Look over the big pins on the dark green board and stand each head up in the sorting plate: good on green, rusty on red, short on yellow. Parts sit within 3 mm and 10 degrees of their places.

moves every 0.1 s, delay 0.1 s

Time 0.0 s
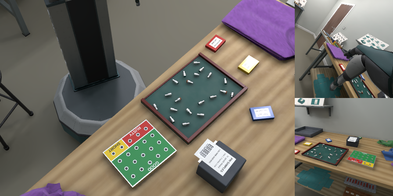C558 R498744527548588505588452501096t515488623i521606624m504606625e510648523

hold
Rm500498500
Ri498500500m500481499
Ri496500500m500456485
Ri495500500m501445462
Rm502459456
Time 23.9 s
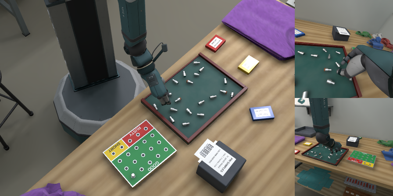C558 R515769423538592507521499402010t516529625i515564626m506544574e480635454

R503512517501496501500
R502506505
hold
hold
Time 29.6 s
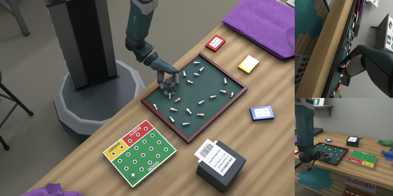C558 R517779433510558419599496509000t514535624i516557626m507544569e492659463

R499495500m500500497
R500489499502501500500t501508498i502490497m500500497
R500484499504502498500t501506499i501494498m500500497
R501482498510507493500t501505499i501495498m500501499
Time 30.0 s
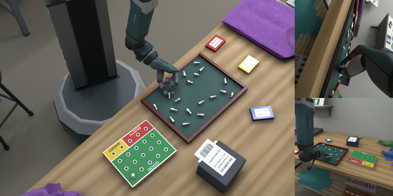C558 R517777433509559420600496509001t515534624i516556626m507544565e492656463

R502482497518513488500m500500501
R502483495524518484500m500500502
R502484494527521481500
R501487493527522480500
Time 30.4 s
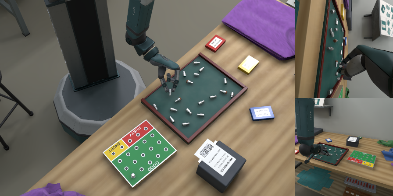C558 R518770432508574433598481490002t515533624i516556626m507544565e491646462

R501488492527523481500
R499490492526523481500
R498491492526524481500
R497493491525525480500
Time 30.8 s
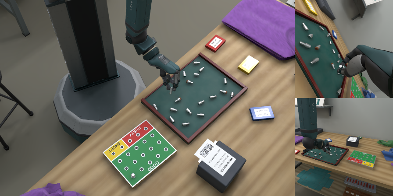C558 R518766430514591462581467451002t515533624i516556626m507544566e487638460

R497495491525525480500
R496496488524526480500t500507498m500500501
R494497483523526481500t500506498
R492499473521528481500t500507498i500494498
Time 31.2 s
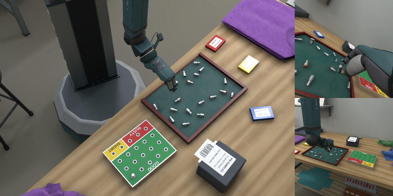C558 R518764428532594488548473417002t515533624i516556626m507544566e484635457

R490501462520529482500t501508498i501492498m500500499
R487502450517528484500t501509497i501491497m500500498
R484503441512525487500t501510497i502490496m500500497
R481504434507519492500t501511497i502489496m500501498
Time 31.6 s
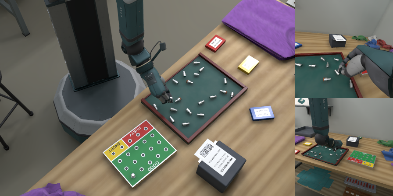C558 R516764414552585497507492401001t514534624i516556626m507544566e477635452

R479505433503514497500m500501498
R478509439500510500500
R478513449499508501500
R484513467499505501500
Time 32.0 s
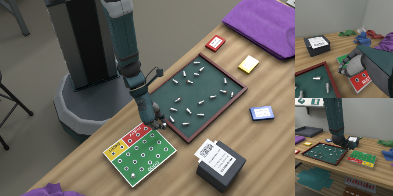C558 R509766388557581490484500401002t514534624i516556626m507545563e468641445

R492510486
R497506497t501509497i501491497
Rt501506498i501494498
Rt501505499i501495499m500499501
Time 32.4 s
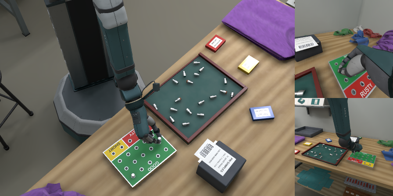C558 R505771380557582488480499402002t514534624i516556626m507545563e465647442

R499500500m500499502
Rm500499503
R500503500
R500506500
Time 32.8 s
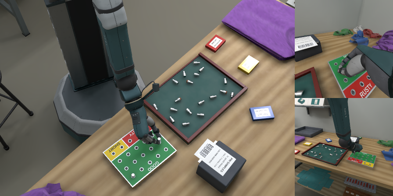C558 R505771380556582487480499402002t514534624i516556626m507544565e465647442

R500505500
R500502500
hold
hold
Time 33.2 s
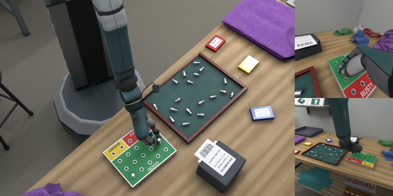C558 R505772380556582488480499402002t514534624i516556626m507544566e465649442

R500502500
R500504500
R500505500
R500504500
